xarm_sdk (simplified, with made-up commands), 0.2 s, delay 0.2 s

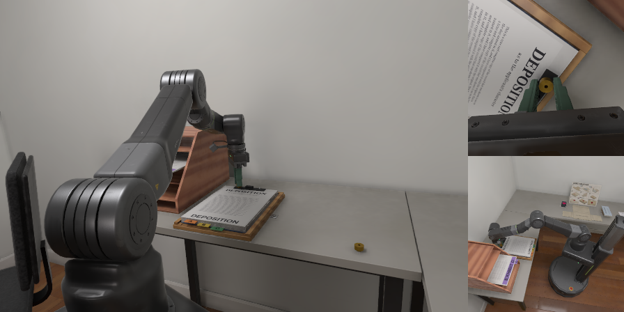R 722 328 838, 0 0 -100, 58 81 0, 23. Base. Camera -119 -429 1209, 72 66 -23, 66 -75 -6
arm.set_servo_cartesian([721.6, 327.8, 837.7, -179.9, 0.2, 144.4])
arm.set_gripper_position(177)
base.move(0.0, 0.0, 0.0)

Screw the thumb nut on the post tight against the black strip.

arm.set_servo_cartesian([721.7, 326.6, 837.4, -180.0, 0.2, 94.0])
arm.set_gripper_position(137)
